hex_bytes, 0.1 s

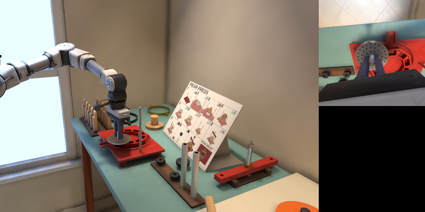R -161 477 1024, 1 100 0, -60 0 80, 17. Base. Camera 1349, 1 32 95, 100 -2 0

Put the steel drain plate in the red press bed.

6F88DF8158098047DBFFF800800800
